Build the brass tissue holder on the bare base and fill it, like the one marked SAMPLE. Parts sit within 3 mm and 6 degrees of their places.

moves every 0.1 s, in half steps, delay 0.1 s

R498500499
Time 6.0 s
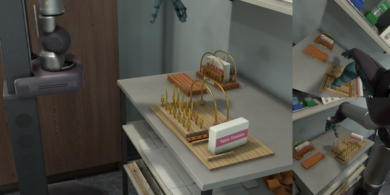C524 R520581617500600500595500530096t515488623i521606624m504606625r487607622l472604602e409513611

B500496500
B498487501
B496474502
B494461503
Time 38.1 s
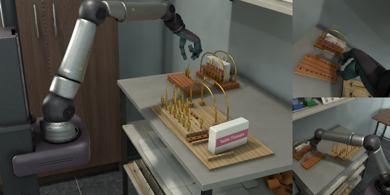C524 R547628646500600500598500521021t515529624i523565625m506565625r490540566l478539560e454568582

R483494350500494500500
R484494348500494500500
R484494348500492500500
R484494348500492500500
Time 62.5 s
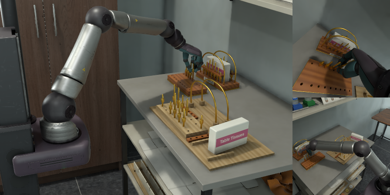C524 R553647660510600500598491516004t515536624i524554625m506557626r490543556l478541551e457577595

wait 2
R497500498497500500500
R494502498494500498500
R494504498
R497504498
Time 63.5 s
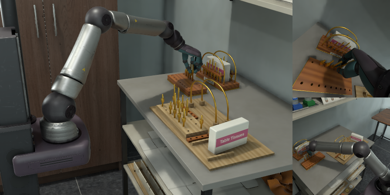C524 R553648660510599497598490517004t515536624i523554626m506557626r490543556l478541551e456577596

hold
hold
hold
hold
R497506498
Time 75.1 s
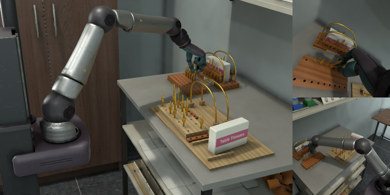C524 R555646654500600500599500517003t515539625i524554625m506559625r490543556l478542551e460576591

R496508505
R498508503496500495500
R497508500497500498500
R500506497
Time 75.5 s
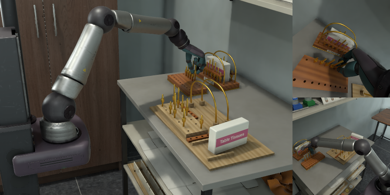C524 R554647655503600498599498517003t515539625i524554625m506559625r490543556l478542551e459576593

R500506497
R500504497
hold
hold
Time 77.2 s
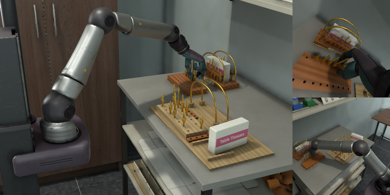C524 R555653654503600497599497517021t515530625i524564625m506567626r490541558l478540553e460578594

Rr500500502
R497488498r500500502l500500502
R497470498r500500502
R496436495r500500502
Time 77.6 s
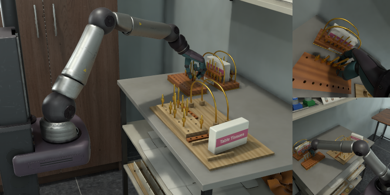C524 R555653654503600497599497517021t515529625i524565625m506564626r490540562l478539557e460578594

R496400489r500500502l501500501
R493382467502498501500r500500502l501500501
R486382436502496501500r500500502
R481406401502492501500l500500501
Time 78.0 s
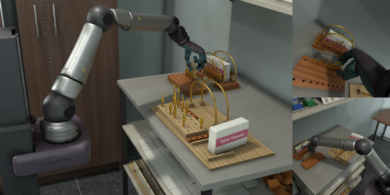C524 R554641653503600497599497517021t515529625i524565625m506564626r490540565l479539559e458575591

R473438375502490501500
R470466360502488501500
R467484353502488501500
R467490350502488501500
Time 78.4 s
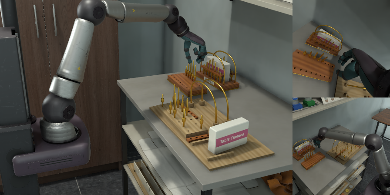C524 R551629637503600498598498521021t515529625i524565625m506564626r490540566l478539560e452565577

R467494350500488503500
R467494350500488503500
R468494349499488502500
R467494350500488500500
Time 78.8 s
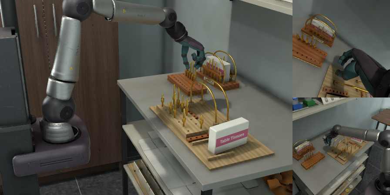C524 R546628614502600499596498528021t515529625i524565625m506564626r490540566l478539560e443558562

R467494350502488501500
R467494350502488501500
R468494349500488503500
R467494350499486502500
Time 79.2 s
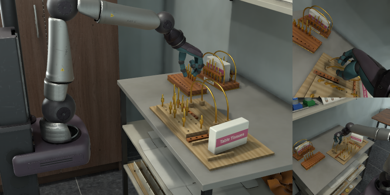C524 R541627590502600500594499534021t515529625i524565625m506564626r490540566l478539560e433556552

R467494350499486502500
R469494351502486501500
R469494354502488501500
R471502371502490501500
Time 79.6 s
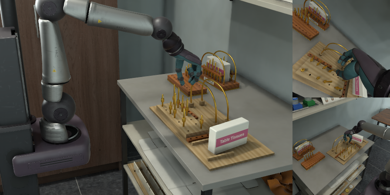C524 R536626567501600500591499540021t515529625i524565625m506564626r490540566l478539560e426555548

R476516398500492500500
R483524431500494500500
R491524463
hold
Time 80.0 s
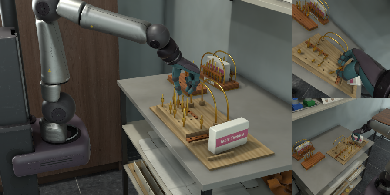C524 R533628550501600501589499545021t515529625i524565625m506564626r490540566l478539560e425555548

R499508494
hold
hold
hold
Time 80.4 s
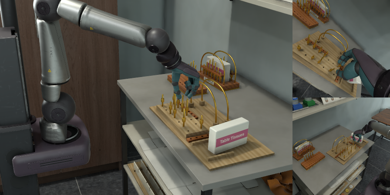C524 R532630548500600501589499545021t515529625i524565625m506564626r490540566l478539560e426555548

hold
hold
hold
R499500502
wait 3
R498502499
R498516499499500502500
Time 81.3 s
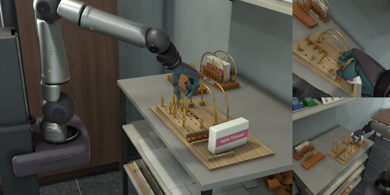C524 R532630548500600500589499545021t515529625i524565625m506564626r490540566l478539560e426555548

R500538497
R501574498499498502500
R501602498
R500606497
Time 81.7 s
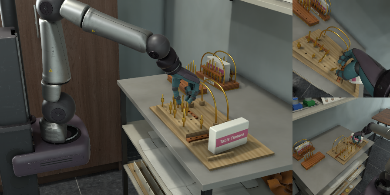C524 R533637548500600500589500546021t515529625i524565625m506564626r490540566l478539560e428555548

R498590499t500506500i500496501m500494500
R498560499
R498534499t500506500i500495500m500494500
Rt500505500i499493500m500494500
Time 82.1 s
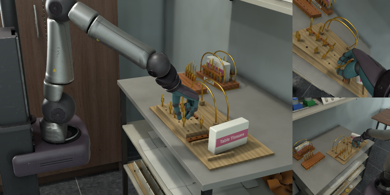C524 R533650548499600500589501546012t515534625i524562626m506559626r490540566l478539560e435556549

Rt500505500i500493500m500494500
Rt500500499i500493499m500499499
Rt501504499i500497499m500498499
Rt501509497i499497498m500496498r500500499l500500499
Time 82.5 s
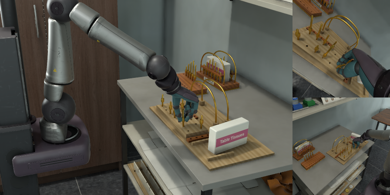C524 R533652548500600500589500546006t515534625i525556626m506556626r490540566l478539560e436556549

Rt502512496r500500497l501500497
R498496499t501510497i499496498m500496498
R498480499r500500497
R499458502r500500497l501500498
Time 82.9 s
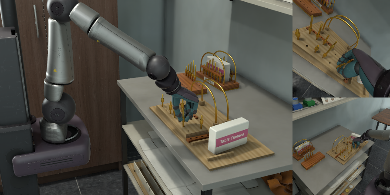C524 R533652548500600500589501546004t515537624i525557626m506556626r490540563l479539557e436556549

R501420511500502500500l500500498
R506394528r500500497l500500498
R513388561500506500500l500500498
R522400593500508500500r500501497l500501498
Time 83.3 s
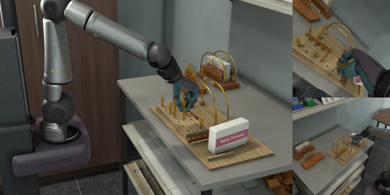C524 R533640550500600500589500546004t515537624i525557625m507555626r490540560l479539555e431555549

R526418619500510500500
R531432633500512500500i498495498r500501498l500501498
R532444641500514500500
R532452644501514498500
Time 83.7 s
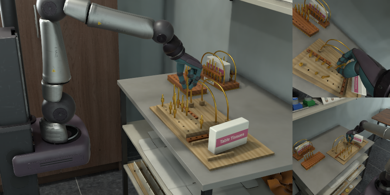C524 R537627568499600499591501541004t515537624i524557625m507555626r490541558l478541552e428555548

R533462647501514498500t501509497r500501499l500501499
R534470648501514498500
R534482651500514500500
R534490651500514500500r499501499e562514564
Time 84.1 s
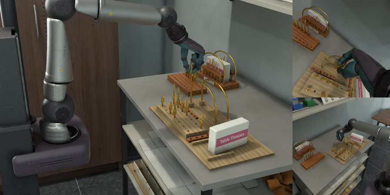C524 R543621591499600499594501534004t515537624i524557625m507555626r490542557l478542551e434556552

R534496651501514498500
R533498650501514498500
R533498650501514498500
R534500648501512498500
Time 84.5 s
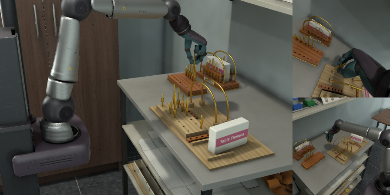C524 R549621614499600499596501527004t515537624i524557625m507555626r490543556l478542551e444558562

R534506648501512498500
R532518644500512500500
R528540623502512501500
R522562596
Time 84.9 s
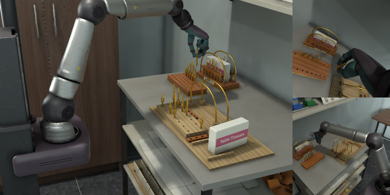C524 R554622638499600499598501520004t515537624i524557625m507555626r490543556l478542551e454565577

R513582561501506498500
R507592536
R502598517501502498500
R501594506
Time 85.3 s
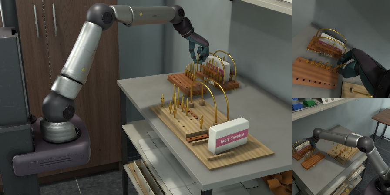C524 R557635649499600499599501517004t515537624i524557625m507555626r490543556l478542551e459573587

R500572497
R498544496
R497520498
hold
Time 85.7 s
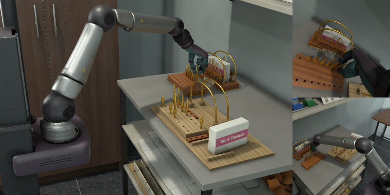C524 R557646649499600500599501516004t515537624i524557625m507555626r490543556l478542551e460575590

hold
hold
R500498497
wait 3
R500496497
hold
R498496496
hold
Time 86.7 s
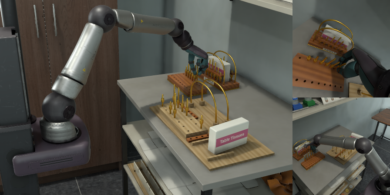C524 R557646649500600500599500516004t515537624i524557625m507555626r490543556l478542551e460575590

hold
R500498497
R500498497
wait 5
R500502497503500500500
R498504496505500496500i499495499m499495498
R498506496
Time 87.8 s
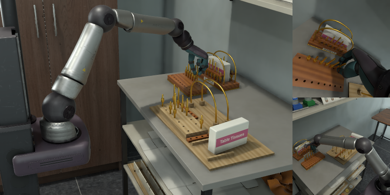C524 R557646649500600500599500517004t515537624i524557625m507555626r490543556l478542551e460575590

R498506496
R500506497
R500506497
R500506497
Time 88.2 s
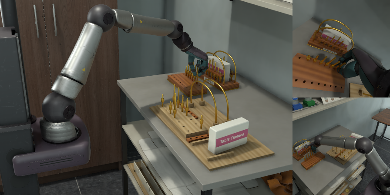C524 R557648649501600502599499516004t515537624i524557626m506555625r490543556l478542551e460574589

R500504497
hold
Rt501509497i499494498
Rt501511497i498493498m500496498
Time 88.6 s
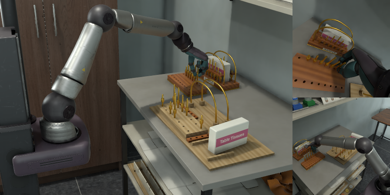C524 R557648649501600502599498516003t515537624i524557626m506554625r490543556l478542551e460574589

hold
Ri498493497
hold
Ri499492497
R497496498502500501500
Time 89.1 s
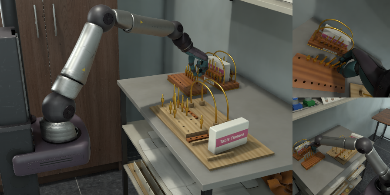C524 R557648649501600502599498516003t515538624i524557626m506554625r490543556l478542551e460574590

R497490498503500500500
R498486496508500496500
R498486496512500491500t500507498i498494498m500497499
R496488495
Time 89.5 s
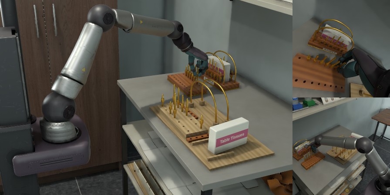C524 R557647649501600503599498516003t515538624i525557626m506554625r490543556l478542551e460574589

R495492496508500493500
hold
hold
hold
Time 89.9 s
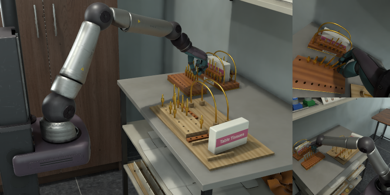C524 R557646649505600508598494516003t515537624i524557626m506554625r490543556l478542551e458572588

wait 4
R501500498499500504500
R502502497498500509500
R502504497497500510500
R502506497498500509500
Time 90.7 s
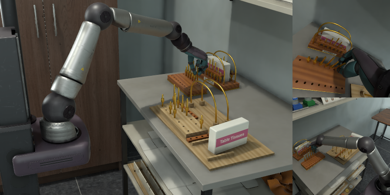C524 R557646649504600508599495516003t515537624i524557626m506554625r490543556l478542551e458572587

R501506498
R500506497
R500506497
hold
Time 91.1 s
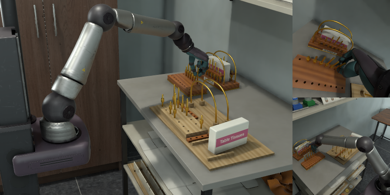C524 R557648649500600507599499516003t515537624i524557626m506554625r490543556l478542551e460573588

R500502497
hold
hold
hold
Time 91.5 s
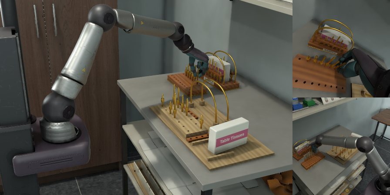C524 R557648648500600507599499516003t515537624i524557626m506554625r490543556l478542551e460573588

R497506498
R497512498
R497520498
R498522499t501506498i499495498m500498499
R498518499t500502500i499498500m500499500
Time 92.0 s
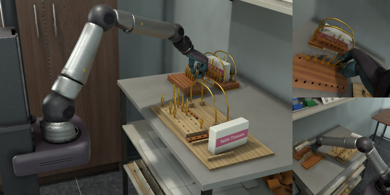C524 R557650648500600507599499516003t515537624i524557626m506554625r490543556l478542551e460574588

Rt500499500i500501500m500501500
R500504497t500497500i500503500m500503500
Rt500495500i500505500m500505500
Rt500492499i500507499m500511499r500500503l501498502
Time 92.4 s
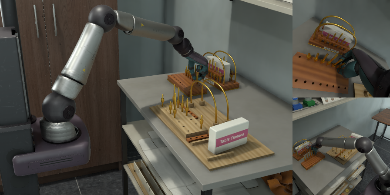C524 R557652649500600507599499516008t515535625i525560626m506556625r490543556l478542551e461574589

Rt500495500i499505500m500508500r500499504l501497503
Ri499502500r500498507l501498506
Rm501500500r500499504
Rr500501503l500500503
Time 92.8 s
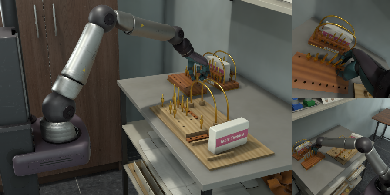C524 R557653648500600507599499516021t515529624i524565626m506565625r490541562l479539556e461574589

R497486498r500500502l500500502
R497468498r500500502
R498434493l500500502
R499400489500498500500r500499501
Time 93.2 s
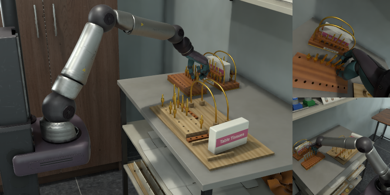C524 R557650648500600507599499516020t515529625i523565626m507564625r490541564l478539558e461574588

R497382465498496499500r500499501
R494382437497494500500
R491406401497492500500r500500501l501500500
R487436376497490500500
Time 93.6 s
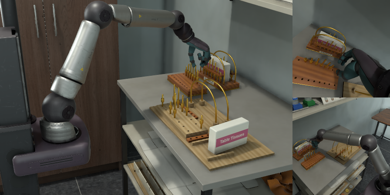C524 R557634643500600506598499518020t515529625i523565626m507564625r490540565l478539559e458570583

R487462361497488500500
R485478354497488500500
R486484352498488499500
R484488351497488500500
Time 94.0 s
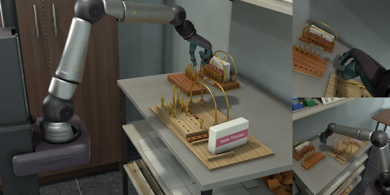C524 R555627622500600505597499524020t515529625i523565626m507564625r490541566l479539560e452563570

R485488349497488500500
R485488349497486500500
R485486349497486500500
R484486351497486498500
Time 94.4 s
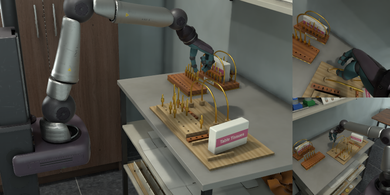C524 R553625599499600504595500531020t515529625i523565626m507564625r490541566l479539560e446558558

R484486351496488499500
R484488351496488499500
R485488349497488500500
R487488351497486500500
